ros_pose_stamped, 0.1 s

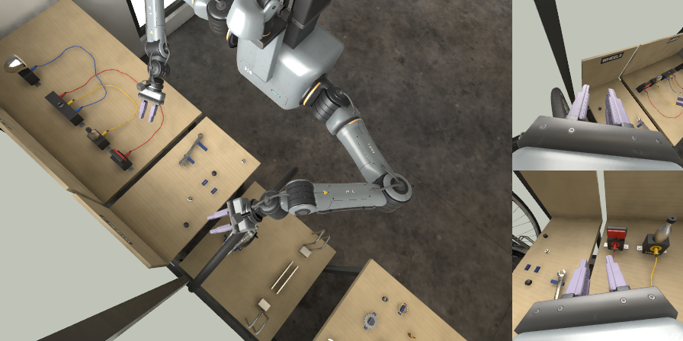R 425 -325 209, 77 29 -58, 35 -94 0, 32. L 581 222 500, 67 -47 -57, -57 -82 0, 32. Base. Camera 648 305 1458, -28 -10 -95, -65 75 11
right_pose: {position: {x: 0.4250, y: -0.3247, z: 0.2094}, orientation: {x: -0.874, y: -0.155, z: -0.453, w: 0.083}}
right_gripper: {position: 0.0318}
left_pose: {position: {x: 0.5815, y: 0.2220, z: 0.5004}, orientation: {x: 0.845, y: -0.266, z: 0.442, w: 0.138}}
left_gripper: {position: 0.0317}
base: {forward: 0.0000, left: 0.0000, turn_left: 0.000}

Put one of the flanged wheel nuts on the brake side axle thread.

right_pose: {position: {x: 0.4249, y: -0.3247, z: 0.2098}, orientation: {x: -0.874, y: -0.155, z: -0.453, w: 0.083}}
left_pose: {position: {x: 0.5815, y: 0.2218, z: 0.5003}, orientation: {x: 0.846, y: -0.266, z: 0.441, w: 0.138}}
base: {forward: 0.0000, left: -0.0615, turn_left: 0.002}
